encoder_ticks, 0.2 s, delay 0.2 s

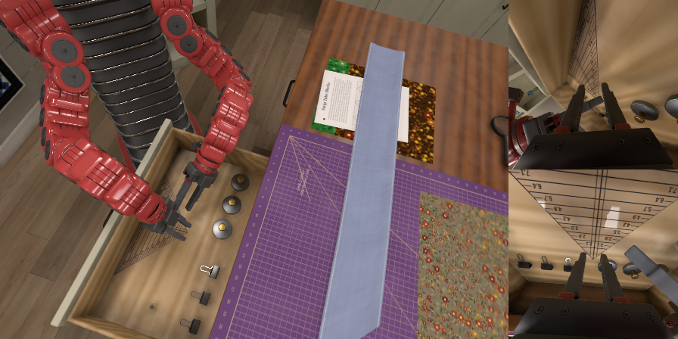R joints -25 12 25 22 57 -35 -17, 649 -44 61, 27 26 -93, -71 71 0, 27. L joints -12 6 23 27 79 -27 29, 584 -21 71, 31 -67 -67, 15 73 -67, 32. Torso joints 615. Camera 867 -1 848, -35 25 -90, 46 89 7
1758,2182,2333,2304,2701,1654,1859,27,1916,2115,2305,2354,2951,1745,2383,32,615

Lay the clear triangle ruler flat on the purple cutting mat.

1826,2171,2325,2325,2745,1662,1878,26,1914,2114,2305,2353,2950,1745,2381,32,616
